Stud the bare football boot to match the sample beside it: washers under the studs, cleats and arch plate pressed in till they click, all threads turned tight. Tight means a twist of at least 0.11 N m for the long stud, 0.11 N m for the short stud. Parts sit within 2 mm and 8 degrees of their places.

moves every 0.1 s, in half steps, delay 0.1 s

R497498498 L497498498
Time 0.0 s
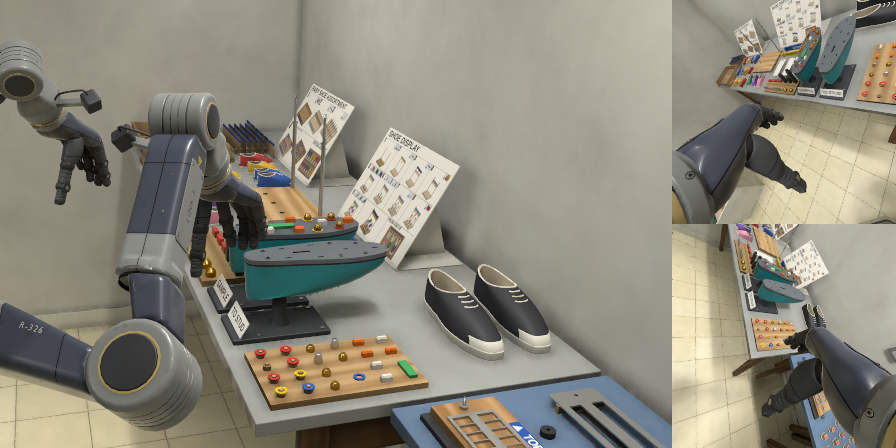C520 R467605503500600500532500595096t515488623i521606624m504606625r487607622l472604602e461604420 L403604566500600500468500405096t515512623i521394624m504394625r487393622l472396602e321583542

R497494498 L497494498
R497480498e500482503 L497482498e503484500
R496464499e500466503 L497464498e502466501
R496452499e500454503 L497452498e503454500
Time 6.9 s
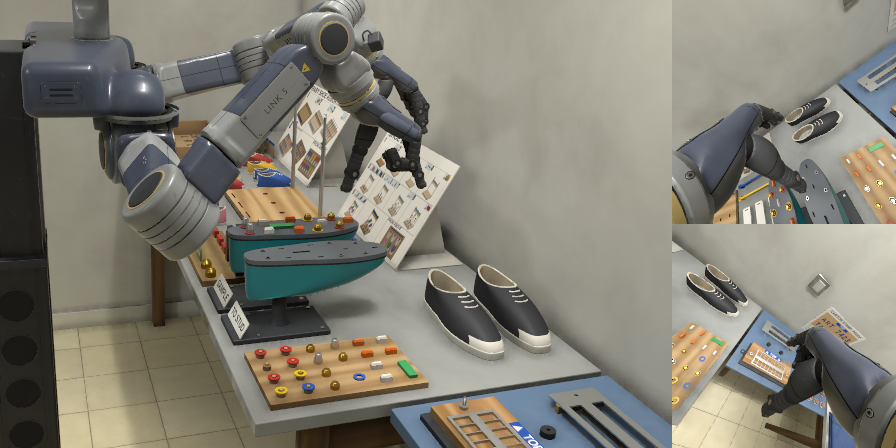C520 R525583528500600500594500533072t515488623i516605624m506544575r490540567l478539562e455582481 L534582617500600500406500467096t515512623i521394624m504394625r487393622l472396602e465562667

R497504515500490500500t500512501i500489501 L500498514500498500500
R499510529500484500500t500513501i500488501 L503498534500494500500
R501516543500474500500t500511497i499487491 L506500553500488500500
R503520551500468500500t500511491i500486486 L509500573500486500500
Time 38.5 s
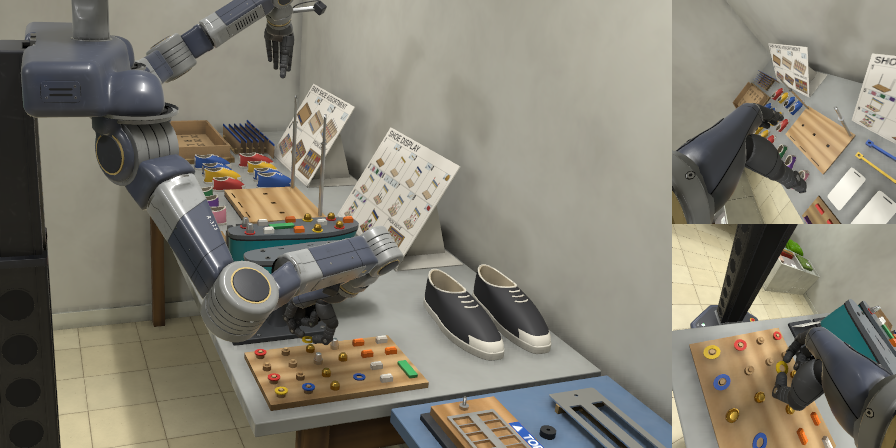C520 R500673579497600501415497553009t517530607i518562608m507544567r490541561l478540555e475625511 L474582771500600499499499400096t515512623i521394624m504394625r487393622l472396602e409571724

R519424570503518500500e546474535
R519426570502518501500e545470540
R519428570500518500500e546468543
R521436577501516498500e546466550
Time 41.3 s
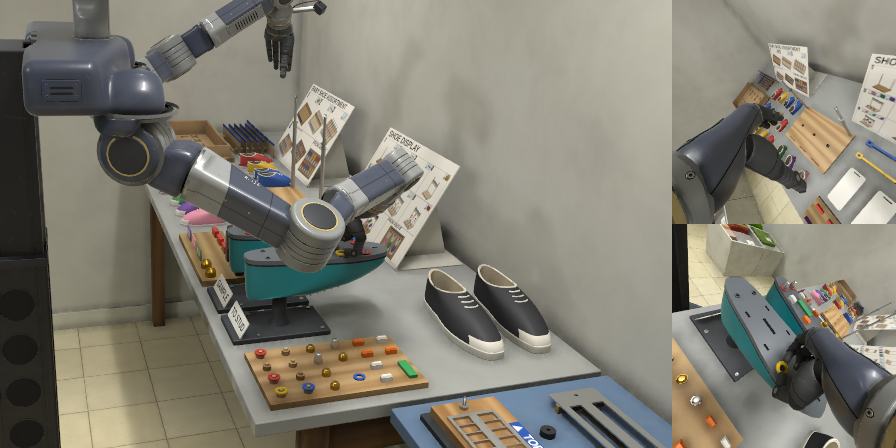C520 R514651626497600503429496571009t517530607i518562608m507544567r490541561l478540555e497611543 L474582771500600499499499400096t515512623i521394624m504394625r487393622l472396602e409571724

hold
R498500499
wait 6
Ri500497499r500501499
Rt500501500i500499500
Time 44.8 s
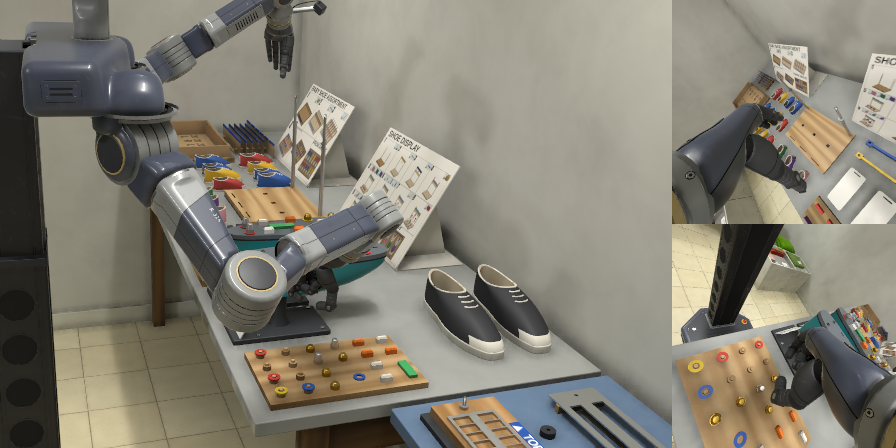C520 R498661578497600503417496555018t517524607i517570608m507543574r490540566l478539560e477621510 L474583771500600499499499400096t515512623i521394624m504394625r487393622l472396602e409572724

R470548412499490502500e454484447
R471550413500488500500e455484453
R475552421498490499500
R478554435497492500500
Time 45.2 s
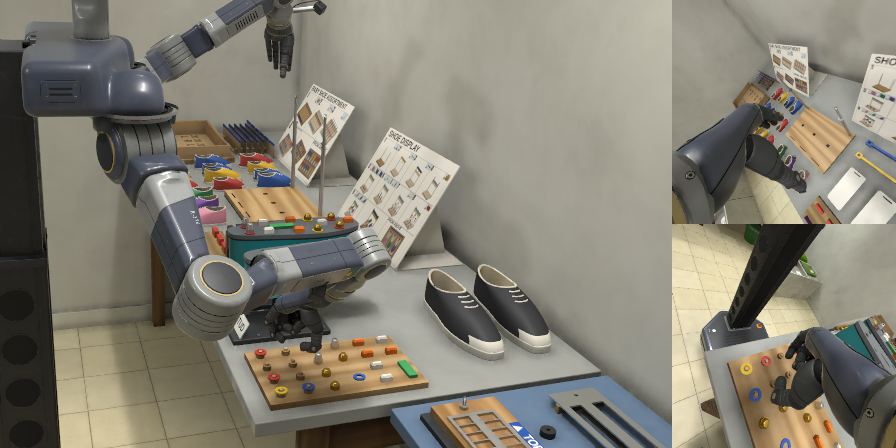C520 R492672560497600502413496548018t517524607i517570608m507543574r490540566l478539560e466619498 L474582771500600499499499400096t515512623i521394624m504394625r487393622l472396602e409571724

R485550460499494502500
R494538484
R498522496
hold
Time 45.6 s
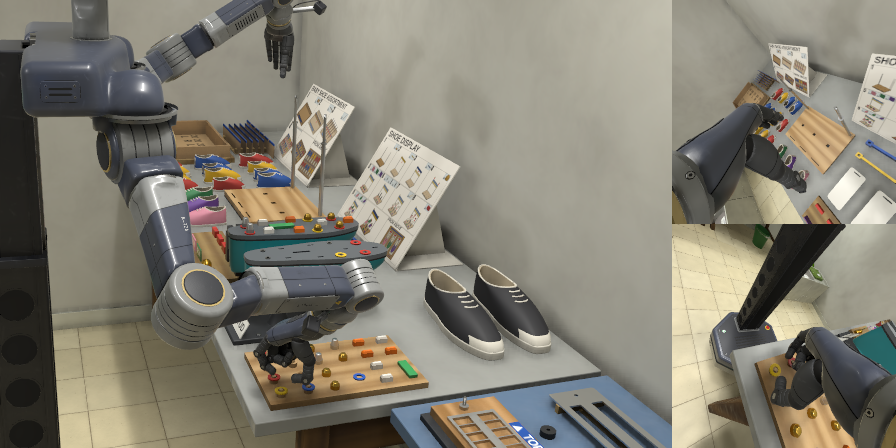C520 R490682552496600502411496546018t517524607i517570608m507543574r490540566l478539560e460621495 L474582771500600499499499400096t515512623i521394624m504394625r487393622l472396602e409571724

hold
hold
hold
hold
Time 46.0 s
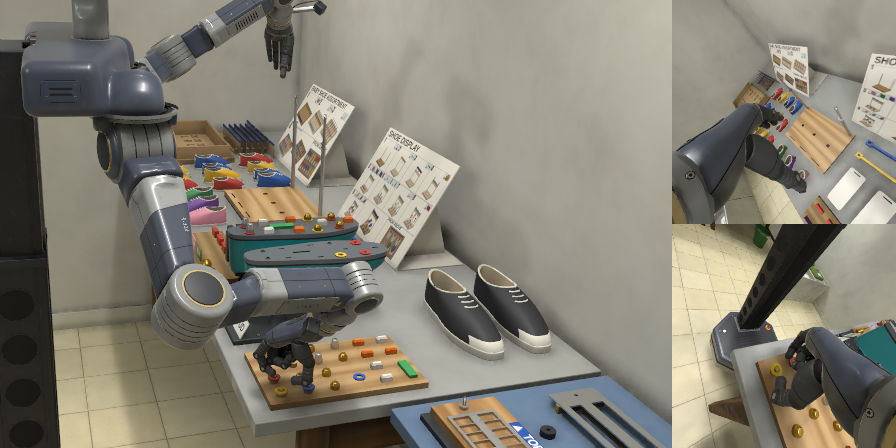C520 R490682552496600502411496546018t517524607i517570608m507543574r490540566l478539560e459622496 L474582771500600499499499400096t515512623i521394624m504394625r487393622l472396602e409571724

R500500500
hold
R500498500
hold
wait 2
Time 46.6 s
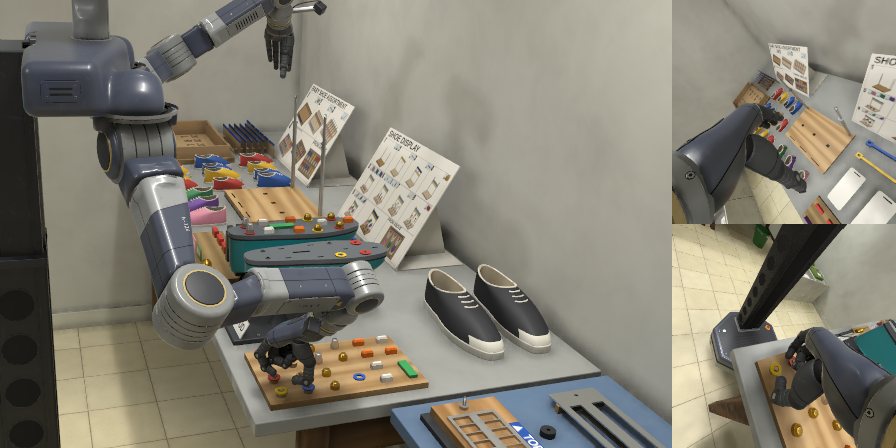C520 R490682553496600502411496546018t517524607i517570608m507543574r490540566l478539560e460621496 L474582771500600499499499400096t515512623i521394624m504394625r487393622l472396602e409571724

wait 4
R494514501
R492528501
R494530501
R496522499
R497512500
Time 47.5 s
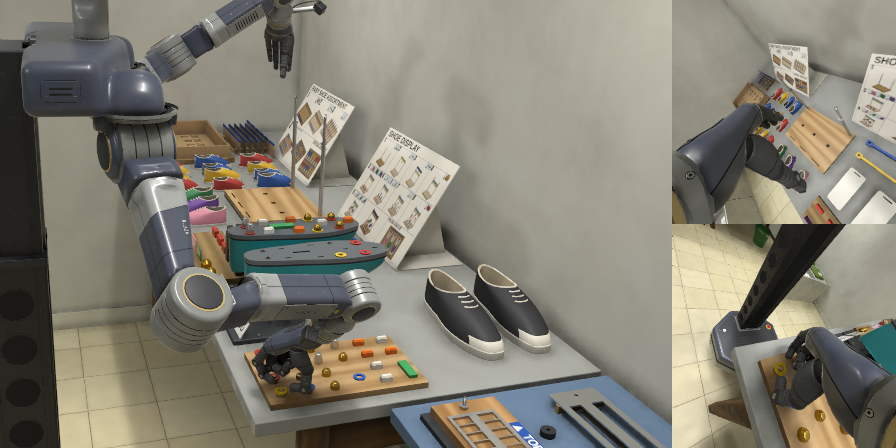C520 R489687553496600502411496546018t517524607i517570608m507543574r490540566l478539560e459623497 L474582771500600499499499400096t515512623i521394624m504394625r487393622l472396602e409571724

hold
hold
hold
Rt501504500i501495500
hold
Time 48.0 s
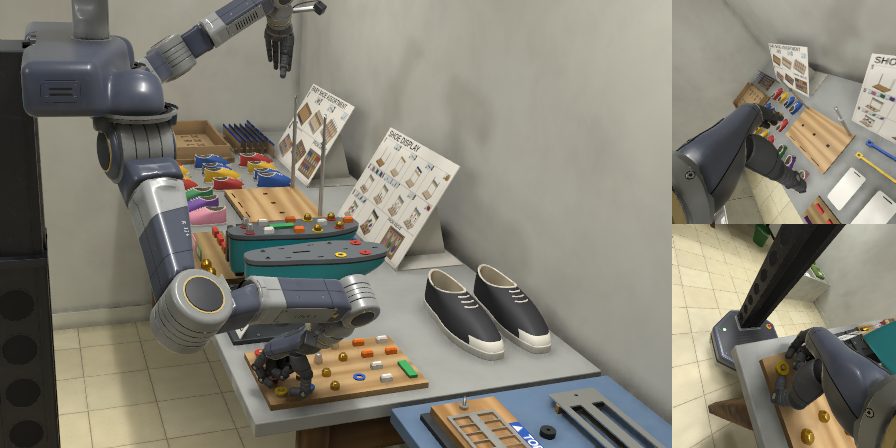C520 R489689553496600502411496546018t517524607i517570608m507543574r490540566l478539560e459624497 L474582771500600499499499400096t515512623i521394624m504394625r487393622l472396602e409571724

Ri501494500
Rt500502500i500495500
Rt500502500i500495500
Rt500502500i500495500
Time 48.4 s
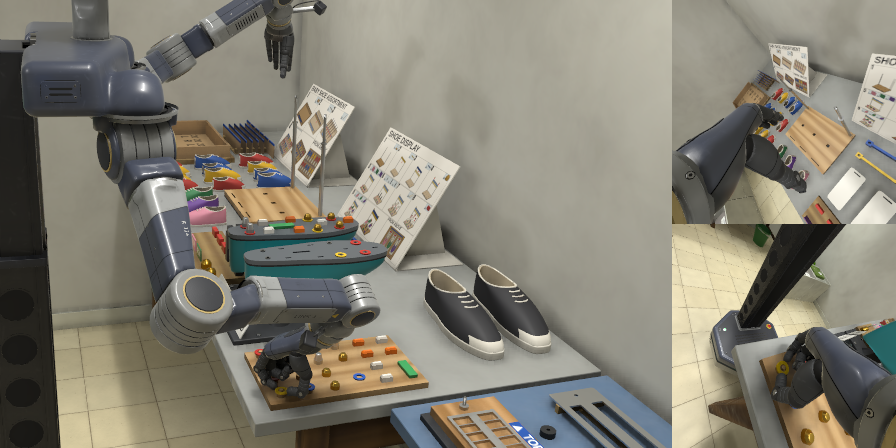C520 R489689553496600502411496546010t517528607i518563608m507543574r490540566l478539560e459624497 L474582771500600499499499400096t515512623i521394624m504394625r487393622l472396602e409571724

Rt500499499i500498499
Rt500501499i501497498m500500498r500500498l501501498
Rm500500497r500500497
Rt500503499m500500497l501500497
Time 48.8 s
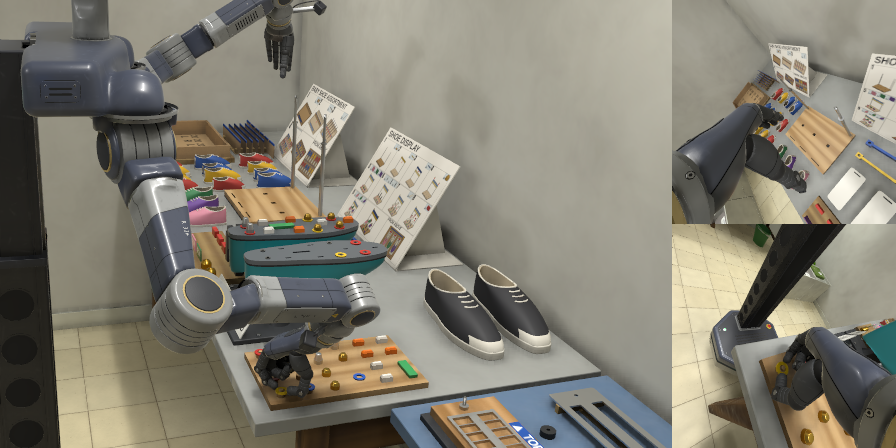C520 R489688553496600502411496546009t517528606i518561608m507543573r490540565l479539559e459624497 L474582771500600499499499400096t515512623i521394624m504394625r487393622l472396602e409571724

Ri500497499m500500497r500500497l500500498
Rm500500497l500500498
Rr500501498
R498494499l500501498e503492495
